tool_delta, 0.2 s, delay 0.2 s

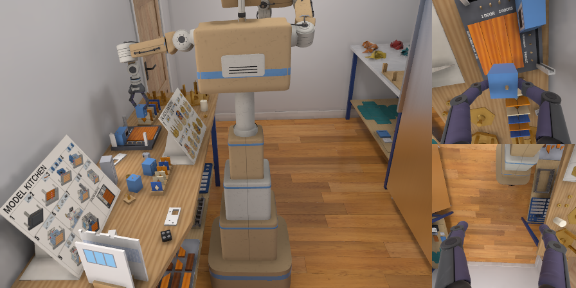R 248 561 2031, 0 100 0, -100 0 7, 126, tips 0 -74 146, 0 74 147. L -502 787 1915, -1 100 0, -97 -1 25, 42, tips 0 28 146, 0 -30 146. Base. Camera 959, -3 49 87, 100 7 0

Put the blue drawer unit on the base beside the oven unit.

R501500500500500500500 L522528511500500494485t500478493i500534487 B500500500
